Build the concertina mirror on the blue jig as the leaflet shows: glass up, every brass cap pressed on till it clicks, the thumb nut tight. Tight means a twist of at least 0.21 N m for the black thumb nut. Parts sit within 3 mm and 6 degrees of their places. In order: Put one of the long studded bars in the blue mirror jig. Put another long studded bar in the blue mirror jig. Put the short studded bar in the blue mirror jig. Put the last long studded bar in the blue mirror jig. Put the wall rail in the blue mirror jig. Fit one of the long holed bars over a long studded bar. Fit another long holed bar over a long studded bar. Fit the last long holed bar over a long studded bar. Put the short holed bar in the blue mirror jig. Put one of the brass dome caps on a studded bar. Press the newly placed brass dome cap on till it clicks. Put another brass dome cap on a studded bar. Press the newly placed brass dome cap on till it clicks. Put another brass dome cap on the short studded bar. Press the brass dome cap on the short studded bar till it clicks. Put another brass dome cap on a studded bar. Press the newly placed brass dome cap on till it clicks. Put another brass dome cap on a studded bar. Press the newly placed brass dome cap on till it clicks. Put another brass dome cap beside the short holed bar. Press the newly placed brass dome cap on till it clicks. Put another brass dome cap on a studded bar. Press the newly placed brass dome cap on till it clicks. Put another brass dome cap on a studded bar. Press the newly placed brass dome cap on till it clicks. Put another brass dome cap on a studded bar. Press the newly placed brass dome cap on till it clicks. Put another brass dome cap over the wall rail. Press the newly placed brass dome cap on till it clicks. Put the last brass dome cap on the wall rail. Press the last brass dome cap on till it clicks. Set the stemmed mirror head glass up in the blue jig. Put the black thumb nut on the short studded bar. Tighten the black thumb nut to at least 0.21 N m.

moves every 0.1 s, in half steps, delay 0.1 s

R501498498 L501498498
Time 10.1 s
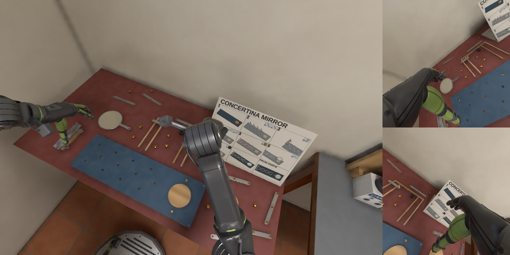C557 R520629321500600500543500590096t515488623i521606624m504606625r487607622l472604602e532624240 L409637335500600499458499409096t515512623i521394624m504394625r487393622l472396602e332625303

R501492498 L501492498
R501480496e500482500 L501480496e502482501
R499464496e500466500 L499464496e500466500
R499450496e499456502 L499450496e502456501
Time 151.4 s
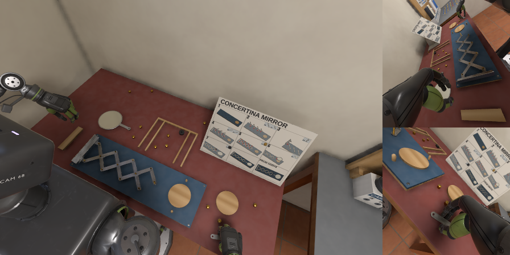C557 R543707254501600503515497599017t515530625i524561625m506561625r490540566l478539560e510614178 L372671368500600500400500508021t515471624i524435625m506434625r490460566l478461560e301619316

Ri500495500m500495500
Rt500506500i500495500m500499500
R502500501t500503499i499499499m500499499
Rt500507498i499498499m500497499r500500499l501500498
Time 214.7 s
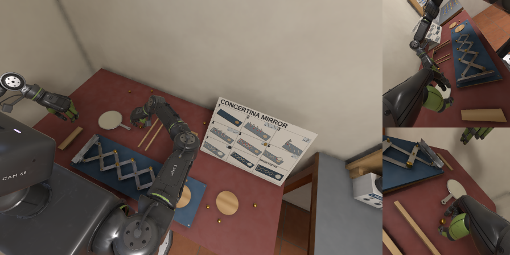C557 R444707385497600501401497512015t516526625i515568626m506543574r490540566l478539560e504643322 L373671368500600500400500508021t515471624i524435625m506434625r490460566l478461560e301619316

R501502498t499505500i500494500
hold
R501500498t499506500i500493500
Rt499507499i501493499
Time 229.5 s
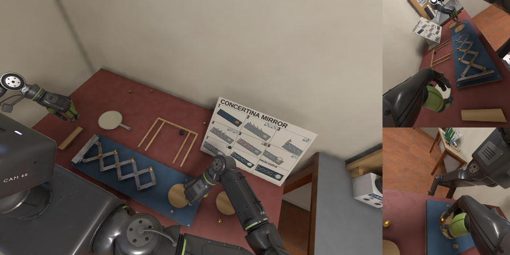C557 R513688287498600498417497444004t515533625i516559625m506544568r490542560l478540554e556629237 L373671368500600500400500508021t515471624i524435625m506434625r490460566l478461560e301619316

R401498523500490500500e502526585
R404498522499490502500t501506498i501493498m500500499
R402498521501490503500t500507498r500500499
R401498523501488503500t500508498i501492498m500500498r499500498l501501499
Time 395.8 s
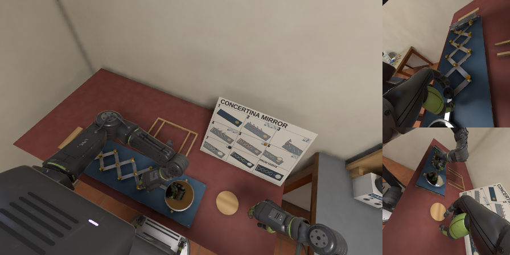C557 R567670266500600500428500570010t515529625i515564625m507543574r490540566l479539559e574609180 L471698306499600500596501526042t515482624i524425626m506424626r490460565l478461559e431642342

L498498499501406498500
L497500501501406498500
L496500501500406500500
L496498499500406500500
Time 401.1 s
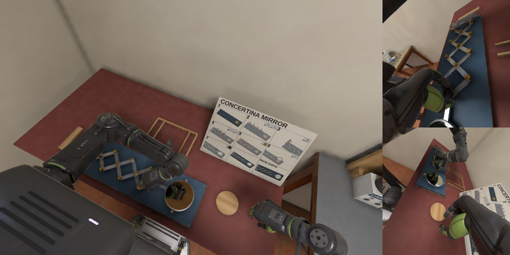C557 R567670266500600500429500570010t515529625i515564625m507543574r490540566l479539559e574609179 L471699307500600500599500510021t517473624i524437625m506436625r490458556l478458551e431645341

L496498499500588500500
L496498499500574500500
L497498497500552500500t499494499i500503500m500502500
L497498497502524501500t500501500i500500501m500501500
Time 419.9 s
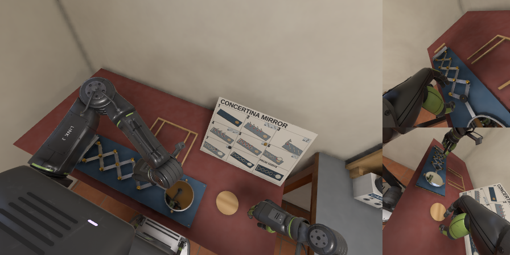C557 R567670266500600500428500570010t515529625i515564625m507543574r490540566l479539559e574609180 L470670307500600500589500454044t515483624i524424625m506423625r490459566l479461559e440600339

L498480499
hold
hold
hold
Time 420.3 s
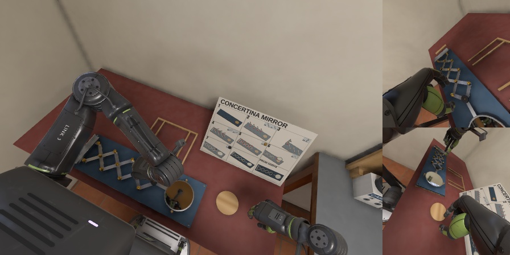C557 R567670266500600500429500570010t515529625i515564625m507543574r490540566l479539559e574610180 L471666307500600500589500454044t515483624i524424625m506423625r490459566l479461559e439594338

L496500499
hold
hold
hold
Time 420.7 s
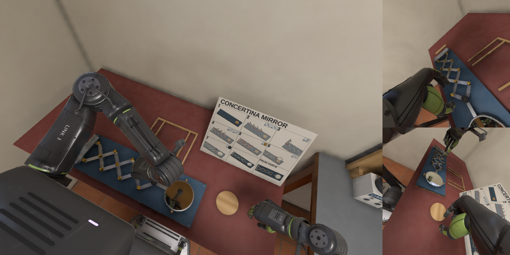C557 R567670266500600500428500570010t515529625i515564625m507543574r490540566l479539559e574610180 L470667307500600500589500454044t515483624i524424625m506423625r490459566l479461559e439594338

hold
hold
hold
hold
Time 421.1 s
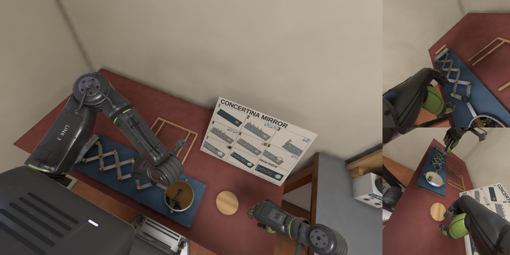C557 R567670266500600500428500570010t515529625i515564625m507543574r490540566l479539559e574610180 L470667307500600500589500454044t515483624i524424625m506423625r490459566l479461559e439594338

done
